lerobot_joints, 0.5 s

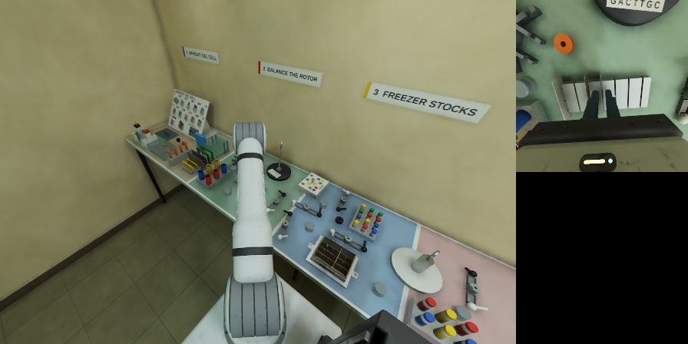R joints 47 61 72 0 47 41, 511 -486 824, 0 0 -100, -100 -3 0, 12. Torso joints 542. Base. Camera -22 86 1581, 48 -57 -67, -76 -64 0
{"j1.pos": 47.2, "j2.pos": 60.9, "j3.pos": 72.5, "j4.pos": 0.5, "j5.pos": 46.6, "j6.pos": 40.9, "grip.pos": 11, "t1.pos": 542.2, "forward.pos": 0.0, "left.pos": 0.0, "turn_left.pos": 0.0}

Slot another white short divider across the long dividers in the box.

{"j1.pos": 47.2, "j2.pos": 60.8, "j3.pos": 72.5, "j4.pos": 0.5, "j5.pos": 46.7, "j6.pos": 41.0, "grip.pos": 0, "t1.pos": 542.2, "forward.pos": 0.0, "left.pos": 0.0, "turn_left.pos": 0.0}
